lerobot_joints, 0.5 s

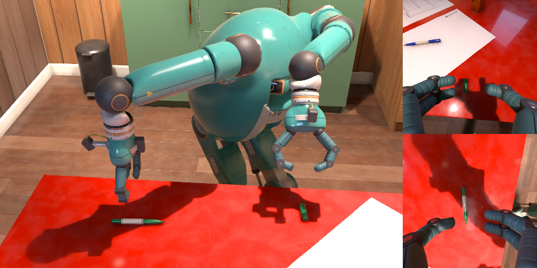R joints 143 54 98 78 59 87 -59, 293 -680 97, 0 0 -100, -75 66 0, 46, tips 0 -32 130, 12 31 130, -12 31 131. L joints 147 -7 -86 34 -81 59 -55, 521 -368 117, 46 -43 -78, -68 -73 0, 46, tips 0 32 129, 12 -31 131, -12 -31 131. Torso joints 384. Camera 975 -1006 748, -65 50 -57, 63 78 -2
{"right_j1.pos": 143.4, "right_j2.pos": 54.2, "right_j3.pos": 97.6, "right_j4.pos": 78.0, "right_j5.pos": 58.6, "right_j6.pos": 87.4, "right_j7.pos": -59.3, "right_grip.pos": 37, "right_thumb_x.pos": 0.0, "right_thumb_y.pos": -32.4, "right_thumb_z.pos": 129.7, "right_index_x.pos": 11.5, "right_index_y.pos": 30.8, "right_index_z.pos": 130.4, "right_middle_x.pos": -11.5, "right_middle_y.pos": 30.7, "right_middle_z.pos": 130.6, "left_j1.pos": 147.1, "left_j2.pos": -7.5, "left_j3.pos": -86.5, "left_j4.pos": 34.4, "left_j5.pos": -80.8, "left_j6.pos": 59.1, "left_j7.pos": -55.0, "left_grip.pos": 37, "left_thumb_x.pos": 0.0, "left_thumb_y.pos": 32.4, "left_thumb_z.pos": 129.2, "left_index_x.pos": 11.5, "left_index_y.pos": -30.9, "left_index_z.pos": 130.6, "left_middle_x.pos": -11.5, "left_middle_y.pos": -30.6, "left_middle_z.pos": 130.5, "t1.pos": 383.7}

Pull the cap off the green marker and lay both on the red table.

{"done": true}
